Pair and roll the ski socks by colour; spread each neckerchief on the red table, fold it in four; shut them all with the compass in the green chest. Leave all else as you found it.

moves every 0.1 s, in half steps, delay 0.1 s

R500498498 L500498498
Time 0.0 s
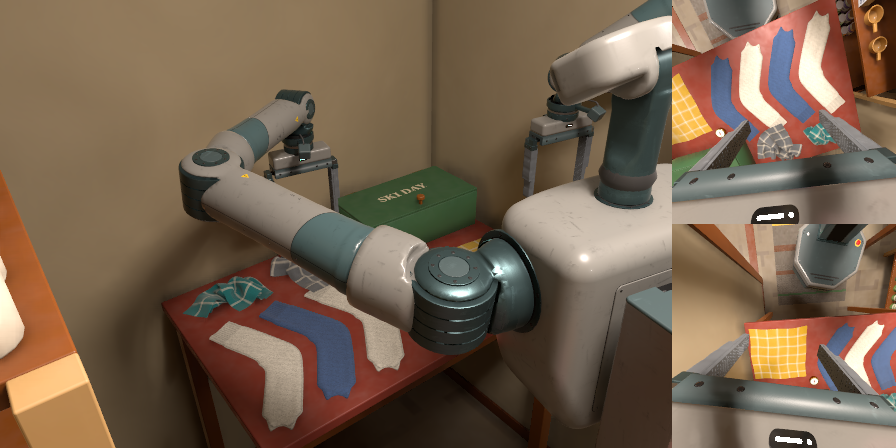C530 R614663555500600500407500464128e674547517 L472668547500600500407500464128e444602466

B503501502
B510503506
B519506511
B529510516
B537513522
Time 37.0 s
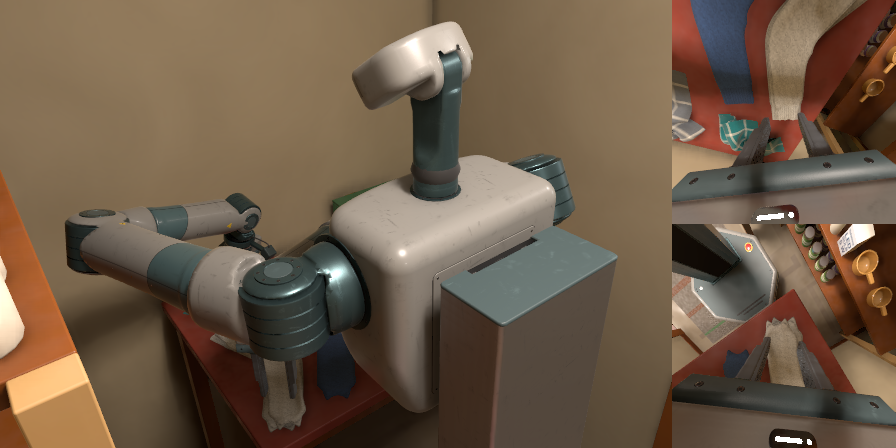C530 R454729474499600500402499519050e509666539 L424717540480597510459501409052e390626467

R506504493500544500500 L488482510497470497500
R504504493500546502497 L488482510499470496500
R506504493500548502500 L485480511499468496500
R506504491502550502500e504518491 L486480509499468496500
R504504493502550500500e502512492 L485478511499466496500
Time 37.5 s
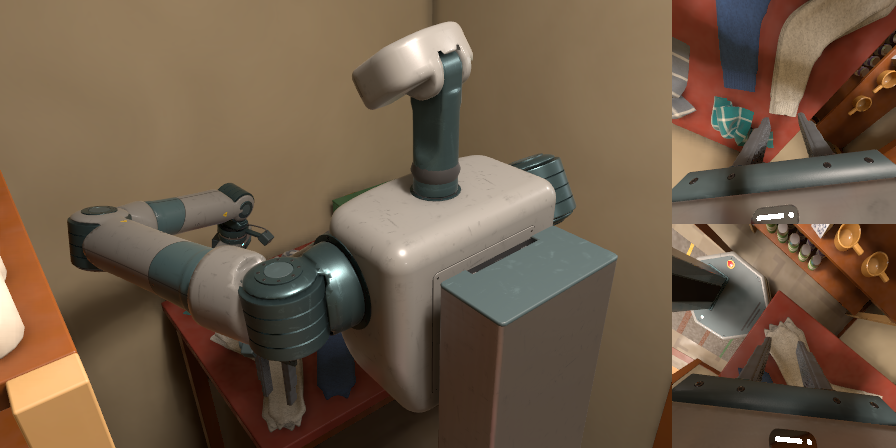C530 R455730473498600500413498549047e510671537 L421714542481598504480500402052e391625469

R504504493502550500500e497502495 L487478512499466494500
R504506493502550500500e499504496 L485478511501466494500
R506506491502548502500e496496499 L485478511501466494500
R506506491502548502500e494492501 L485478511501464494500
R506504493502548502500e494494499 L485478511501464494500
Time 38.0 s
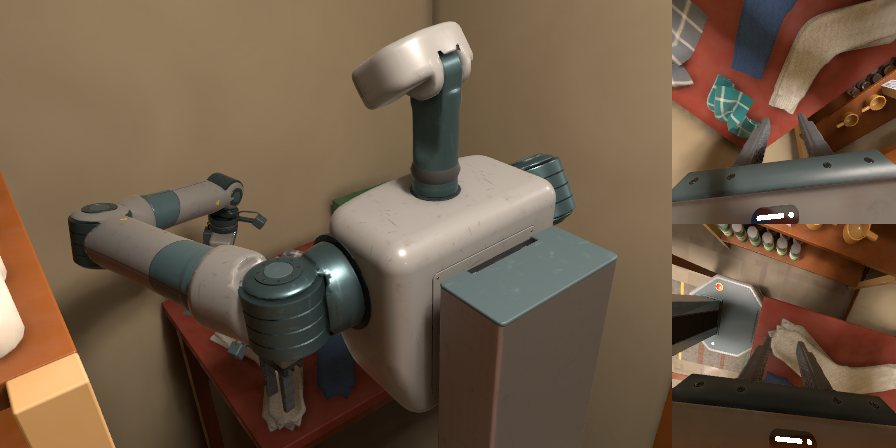C530 R455731472498600502433497575047e510672535 L418711544484599500501500400052e392624469

R506504493502546500500 L485478511501464494500
R503506495502544500500 L485478511501464494500
R504506493502542500500e499506494 L485478511501464494500
R503508495502540502497e496494501 L485478511501464496500
R505506495502538502500e496492501 L485478511501466496500
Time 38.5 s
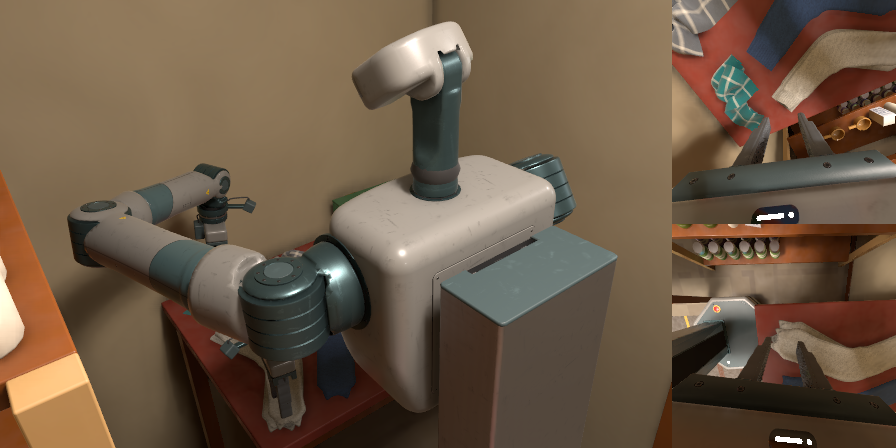C530 R456733470499600504461496592047e509673533 L414706546490599497527500404052e392623470

R505508495500536500500 L485478511501466496500
R505508495500532500500 L485478511503466495500
R503508495500528500500 L487478512503466495500
R503508497502522500500 L488480510503468495500
R503510497502518500500 L488480510503468497500
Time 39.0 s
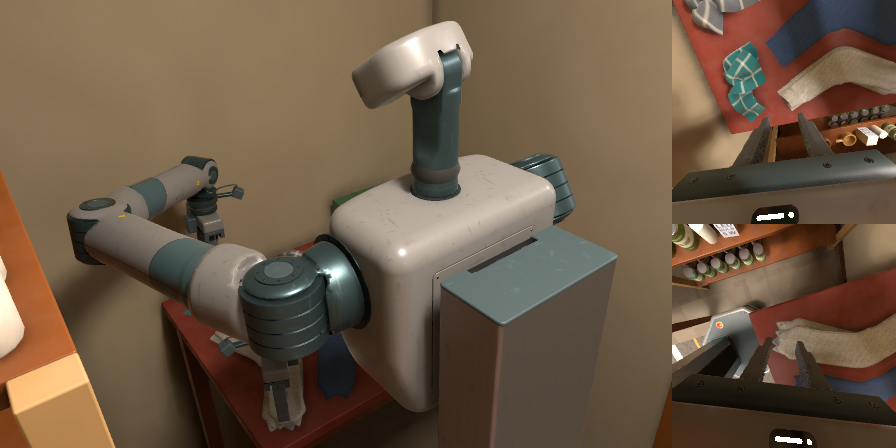C530 R456735469499600505487495599044e508674532 L410702549495600496552500415052e392622470

R503510497500514500500 L488482510503470497500
R502510498 L488482510503470497500
R502512498500504500500 L490482508505472497500
R504516501 L490484508504474499500
R504520499 L490484508504476499500
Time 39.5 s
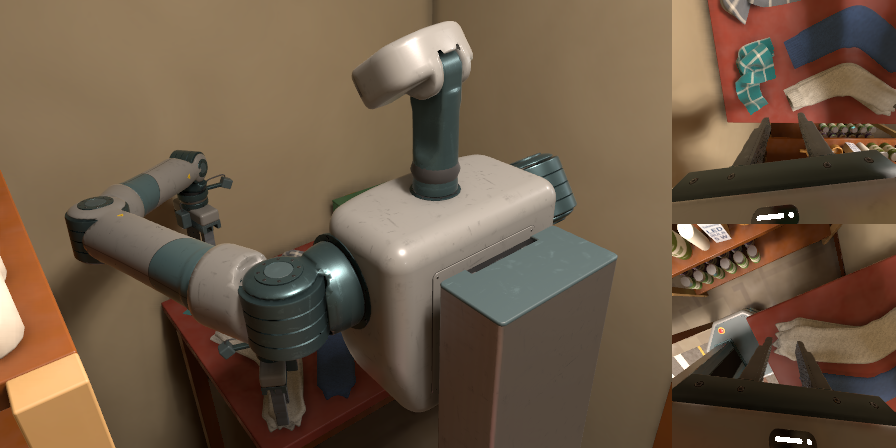C530 R456737469500600505495495600044e509676531 L407699551498600498569500428052e392621470

R502522498 L490486506502478498500
R502522498 L492486507502478498500
R502524500 L493486505502480498500
R502520500 L495488505502482498500
R502518500 L495488503502486498500
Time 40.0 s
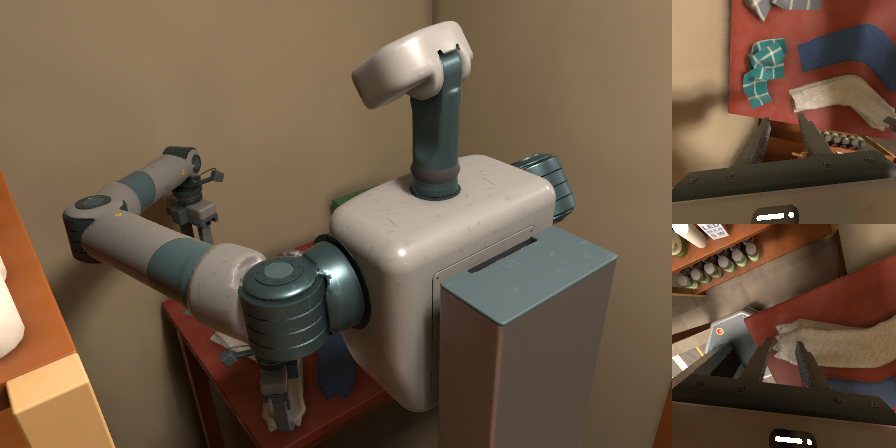C530 R456742469500600505495495600044e510678530 L405696553499600499579500438052e392621469

R502510498
hold
L502498500500498500500
hold
hold
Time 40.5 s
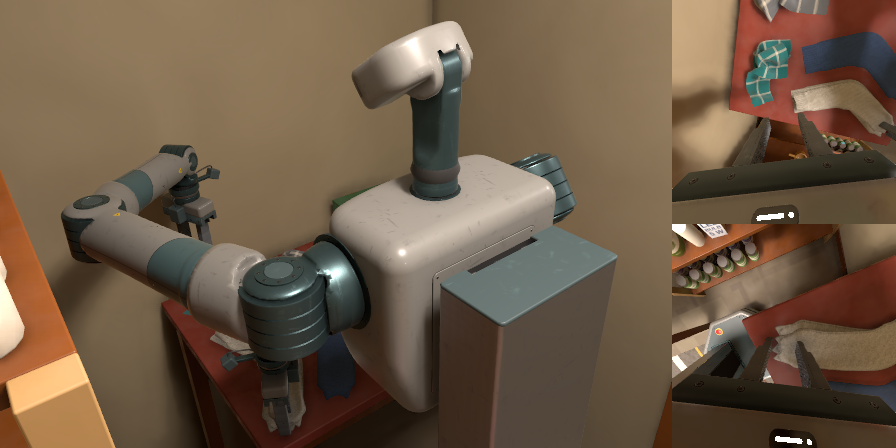C530 R456744469500600505495495600044e511679530 L404695553500600500582500443052e391620469

hold
R502500500
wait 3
R503500503500502500496
R502500509500502500492
R501500513
R501500513500500502495
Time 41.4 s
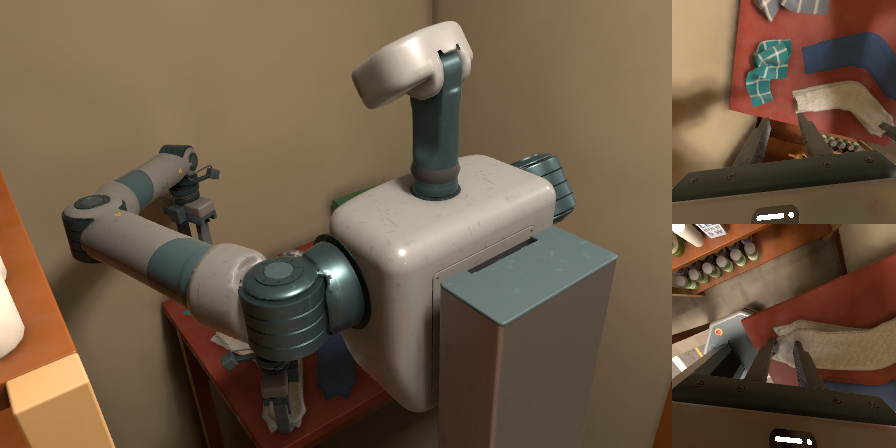C530 R456744469500600505495495600036e511679530 L404695553500600500583500444052e391620469

R502500511
R502500509500500500495
R502500509
R502500509500500500495
R503500507
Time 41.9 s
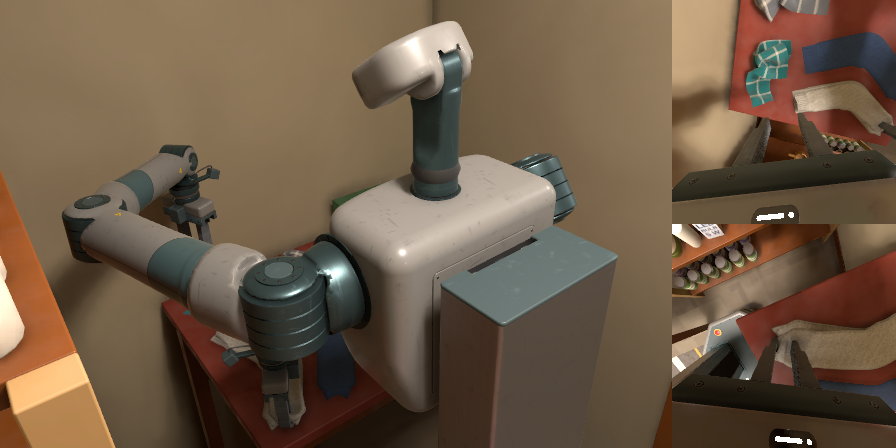C530 R456744471500600505495495600025e512678531 L404695553500600500583500444052e391620469

R503500507500498500495
R503500507
R503500507500500500494
R503500507
R503500505
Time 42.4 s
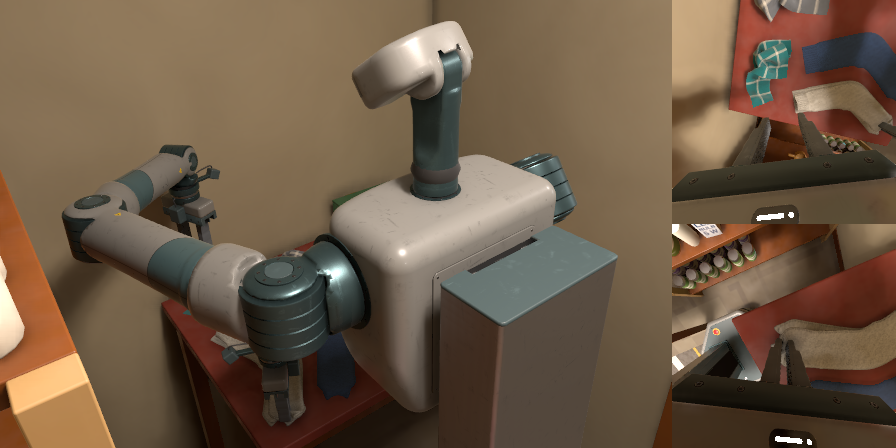C530 R456744473500600505495495600009e512678532 L404695553500600500583500444052e391620469

R503500505
hold
R504500501500500500497
hold
R502500498500500500504
